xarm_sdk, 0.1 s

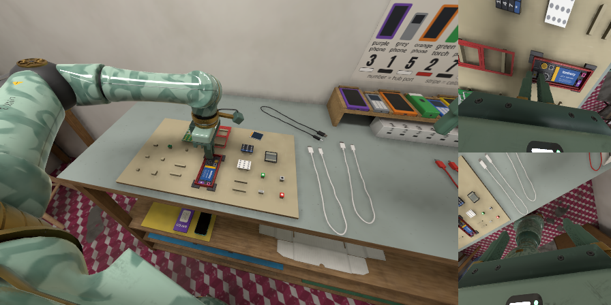R 471 -190 297, 0 0 -100, 0 -100 0, 110. L 475 267 37, 0 0 -100, -96 -28 0, 12. Base. Head 28 47. Camera 172 38 439, 60 32 -73, 47 -88 0
right.set_servo_cartesian([470.6, -189.7, 296.9, 180.0, 0.1, 0.0])
right.set_gripper_position(850)
left.set_servo_cartesian([474.8, 266.9, 36.8, -179.9, -0.2, -73.9])
left.set_gripper_position(93)
base.move(0.0, 0.0, 0.0)
head.move(28.0, 46.9)

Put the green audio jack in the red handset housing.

right.set_servo_cartesian([470.6, -189.6, 297.0, 180.0, 0.0, 0.0])
left.set_servo_cartesian([475.3, 267.0, 40.3, -179.8, -0.2, -73.9])
